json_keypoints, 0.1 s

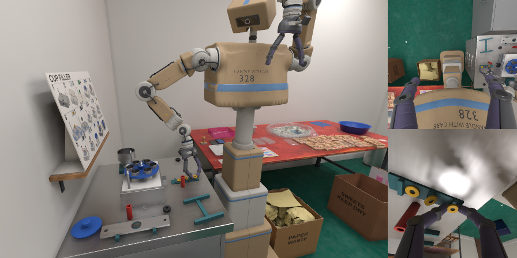R 117 -329 894, 33 15 -93, -42 91 0, 20, tips 0 -18 146, 0 19 147. L 283 -15 1440, 0 0 -100, 0 -100 0, 126, tips 0 75 146, 0 -74 147. Base. Camera 941 -549 1409, -92 24 -30, 25 97 0
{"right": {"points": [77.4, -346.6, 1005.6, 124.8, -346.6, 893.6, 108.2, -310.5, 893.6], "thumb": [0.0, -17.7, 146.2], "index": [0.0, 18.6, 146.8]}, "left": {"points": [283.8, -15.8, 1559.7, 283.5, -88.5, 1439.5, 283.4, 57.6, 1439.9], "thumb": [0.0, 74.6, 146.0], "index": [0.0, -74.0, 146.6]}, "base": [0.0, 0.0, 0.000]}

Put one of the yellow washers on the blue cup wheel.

{"right": {"points": [77.4, -346.7, 1005.7, 121.7, -339.8, 893.7, 111.4, -317.5, 893.7], "thumb": [0.0, -14.7, 145.2], "index": [0.0, 12.6, 144.8]}, "left": {"points": [283.5, -15.7, 1559.8, 283.2, -88.4, 1439.5, 283.2, 57.7, 1440.0]}}
